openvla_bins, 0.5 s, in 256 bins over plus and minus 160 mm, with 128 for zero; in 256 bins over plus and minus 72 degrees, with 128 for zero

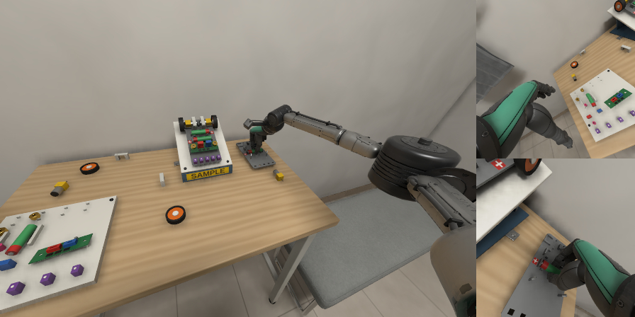R 73 -39 730, -5 80 60, -36 -57 74, 6, tips 16 32 125, 16 61 126, 6 45 63, -10 43 56, -22 42 51. L -508 41 172, -6 81 58, 34 56 -75, 96, tips 15 12 123, 21 -106 124, 4 -106 125, -12 -107 122, -28 -104 102. Base. Head -20 26. Camera 1267, 6 -81 -58

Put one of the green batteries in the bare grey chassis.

128 128 128 128 128 128 37 127 123 128 128 134 128 128 128 128 128 128 128 128 128 128 128 128 128 128 128 128 255 128 128 128 128 128 128 128 128 128 128 128 128 128 128 128 128 128 128 128 128
